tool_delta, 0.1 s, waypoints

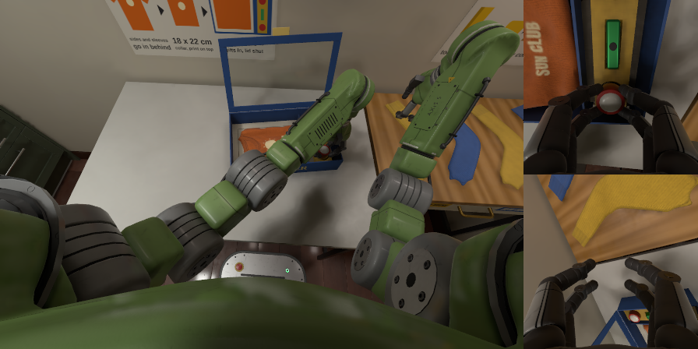R 446 491 471, 14 93 34, -36 37 -85, 41, tips 18 -29 147, 18 28 147, -18 29 147, -18 -28 147. L 210 612 391, 1 100 0, 100 -1 9, 21, tips 18 18 146, 18 -19 146, -18 -19 146, -18 18 146. Base. Camera 681, 0 90 44, 100 0 0

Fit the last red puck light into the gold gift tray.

R501500500500500500501t500500500i500500500m500501499r500500500 L499500502500500500486t500491497i501515495m501513495r501486495 B500500500
